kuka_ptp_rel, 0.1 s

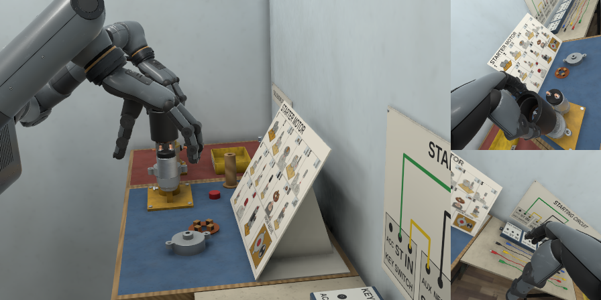R joints 56 79 -17 111 -102 96 -141, 503 -219 1186, 0 0 -100, 100 0 0, 96, tips 17 -13 122, 29 106 123, 6 107 125, -18 107 121. L joints -23 66 52 131 95 -88 -4, 396 425 1091, -1 -1 -100, -91 42 0, 65, tips 17 -7 124, 27 -88 125, 6 -89 125, -14 -43 56. Torso joints 639. Base. Camera 675 -1080 1461, -7 95 -31, 100 6 -5

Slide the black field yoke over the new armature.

R: PTP_REL {A1 0.45, A2 -0.09, A3 -0.04, A4 -0.26, A5 0.09, A6 0.32, A7 -0.10}
L: PTP_REL {A1 -1.13, A2 0.10, A3 -0.08, A4 0.16, A5 -0.11, A6 1.11, A7 -0.31}
L: GRIP(50.9)
SET_torso({t1 -2.6})
